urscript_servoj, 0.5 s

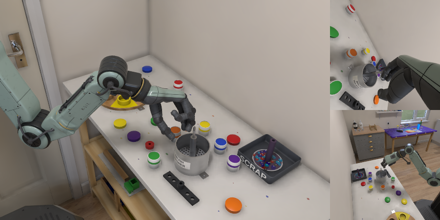R joints 45 16 123 13 -89 -51, 515 -372 176, 12 -49 -86, 99 5 11, 35, tips 19 29 148, 31 83 150, 8 83 150, -14 49 79. Torso joints 625. Base. Camera 78 -927 796, 45 65 -61, 83 -56 2
servoj([0.7798, 0.2780, 2.1470, 0.2321, -1.5527, -0.8815])
rq_move(178)
set_thumb([0.019, 0.029, 0.148])
set_index([0.031, 0.083, 0.150])
set_middle([0.008, 0.083, 0.150])
set_ring([-0.014, 0.049, 0.079])
set_torso([0.625])
set_base([0.000, 0.000, 0.0000])

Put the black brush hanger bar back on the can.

servoj([0.8933, 0.3425, 1.9545, 0.2566, -1.5829, -0.6006])
rq_move(179)
set_thumb([0.019, 0.030, 0.148])
set_ring([-0.014, 0.049, 0.078])
set_base([0.000, 0.000, 0.0001])
